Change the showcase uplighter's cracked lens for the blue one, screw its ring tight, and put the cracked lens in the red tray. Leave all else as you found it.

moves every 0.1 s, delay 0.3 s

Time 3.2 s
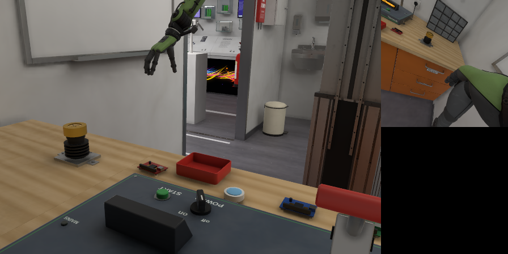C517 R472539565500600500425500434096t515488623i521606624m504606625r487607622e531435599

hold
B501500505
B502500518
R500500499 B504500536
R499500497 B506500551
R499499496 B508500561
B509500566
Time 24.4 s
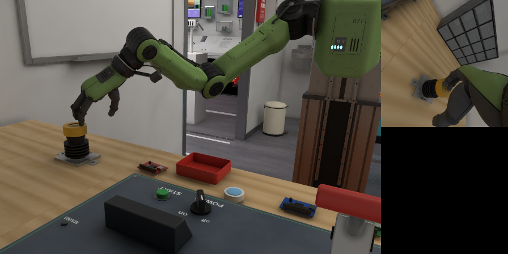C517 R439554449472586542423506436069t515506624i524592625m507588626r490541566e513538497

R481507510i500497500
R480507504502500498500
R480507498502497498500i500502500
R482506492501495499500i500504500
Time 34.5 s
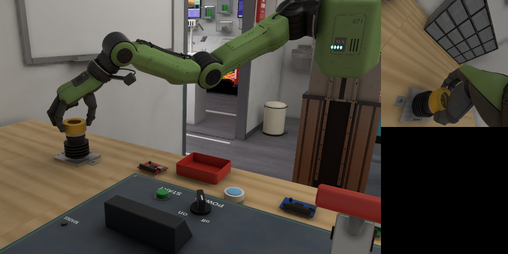C517 R426557443480593530417500445051t515514625i524579625m506580625r490543556e511528489

R533506464500489500500i498485498
R536522461500487500500t502528494m500486497
R533530464500488500500t502526494i499486498
R526535472500490500500t501525495i499487498m500487497
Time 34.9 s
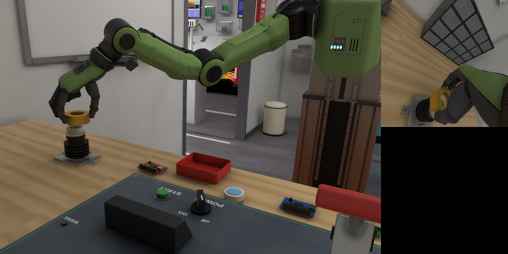C517 R432552436483595525417500445050t515514624i524579625m506580625r490543556e511526485

R518535479500492500500t501523495i499488498m500488497
R511533488500494500500t501522496i498489498m500489498
R505530494t501521496
R502523498500499500500
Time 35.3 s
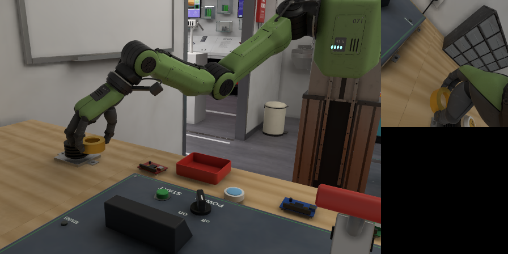C517 R445565422479595523427500431050t515514624i524579626m506580625r490543556e518535481

R501516499500499500500
R501508499t502523496
Rt502524495i499488498m500488497
R500500500t502525495
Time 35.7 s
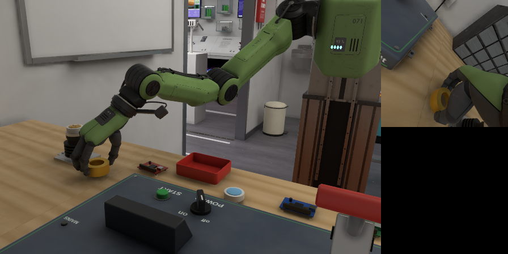C517 R446577419478595522430500428050t515514624i524579625m506580625r490543556e522539481

hold
Rt501519497i499491499m500491498
Rt500506500i499497500m500497500
Rt500499500i500501500m500501500
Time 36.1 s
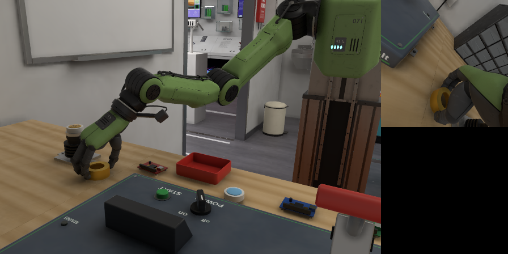C517 R447578419478595522431500428050t515514624i524579625m507580625r490543556e522539481

Rt500498500i500502500m500502500
Rt500497500i500503500m500503500
Rt500496500i500504500m500504500
Rt500494500i500506500m500506500r500498504
Rt500496500i499505500m500504500r500497506
Rr500498507
Rr500499506
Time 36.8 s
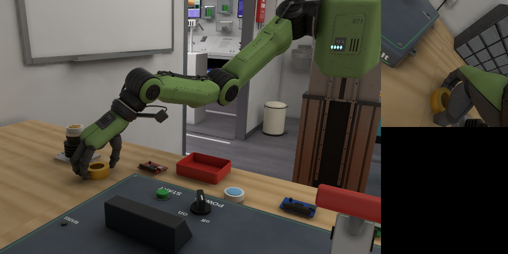C517 R446578419478595522431500428060t515509624i524583625m507585625r490543556e522539481

R500497500
R500485500500501500500r500500503
R499471501499503499500
R494462506495512496500r500500501
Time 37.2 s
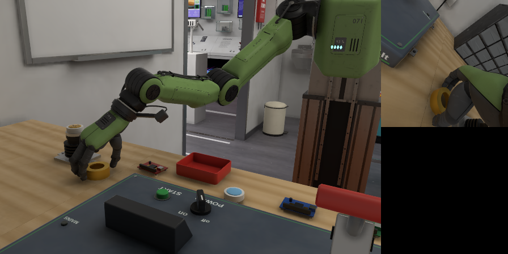C517 R446578419478595522431500428066t515506624i524587625m507587625r490540564e522539481

R488460512491521493500
R482465519489527492500
R479473524488529493500
R477479527488529495500
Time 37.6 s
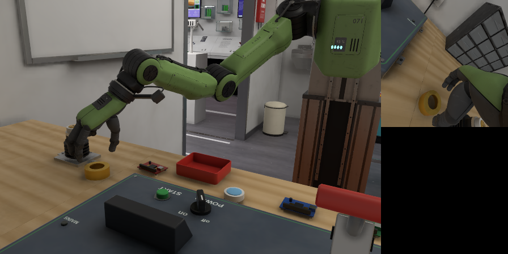C517 R445566421484597519422500437067t515506624i523587625m507587625r490540566e520536480

R476483529488529496500
R476488530487530497500
R476493530487529499500
R480504527489524500500
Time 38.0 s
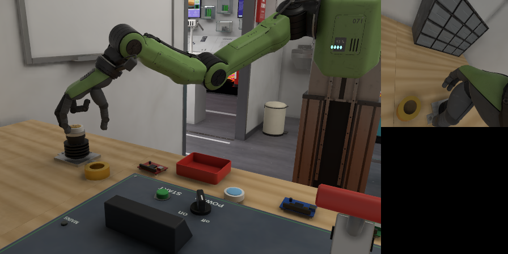C517 R437555431498600505403500475067t515506624i523587625m507587625r490540566e513528483

R485514522491519501500
R492519512495511501500
R497519504
R500512500
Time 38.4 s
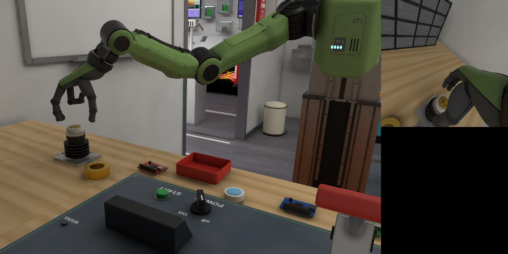C517 R427554442499599487401500514067t515506624i523587625m507587625r490540566e509525489

hold
R501500500
hold
Rt500504500i500496500m500496500
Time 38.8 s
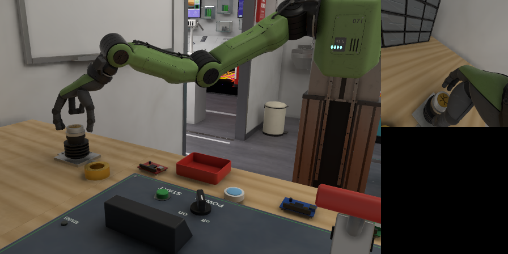C517 R426560444497599485402500520067t515506624i523587625m507587625r490540566e509527491

Rt500512500i500488500m500488500
Ri500488500m500488500
Rt500511500i500488500m500488500
Rt500510500i500495500m500494500
Rt500504500i500495500m500494500
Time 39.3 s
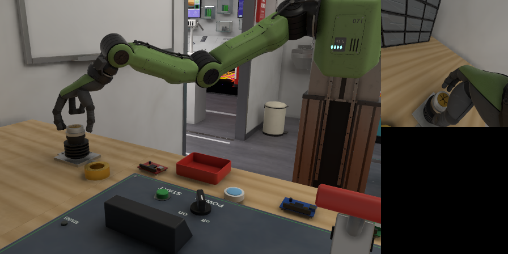C517 R426560444497599485402500520058t515510625i523582625m507583626r490540566e509528491

Rt501501499i500498499m500497499
Rt501508498i499494499m499493498r500500498
Rt502518496i499491498m499491497r500500497
Rt502520495i499490498m499490496
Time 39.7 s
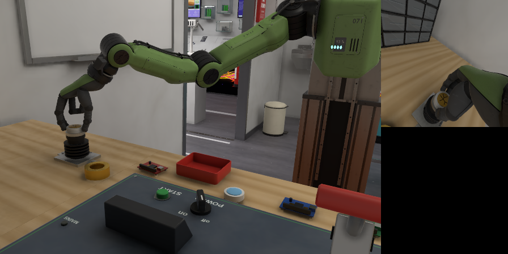C517 R426560444497599485402500520038t515520625i524573626m507573626r490540566e509528491

R501498500t501521495i499488497m500488496r500500497
R504489499r500500497
R511479498500501500500m500487496
R527479494r500500497
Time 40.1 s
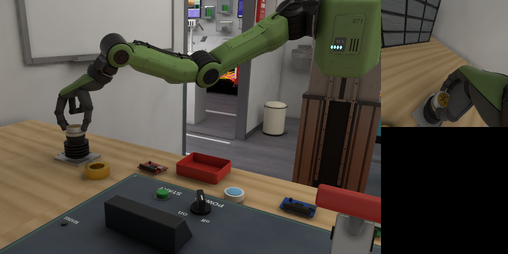C517 R426560444497599485402500520035t515522624i524571625m506572625r490540564e509528491

R543487492
R554494489500498500500
R558498489500496500500i499489498m499489497r500501497
R559500488500493499500
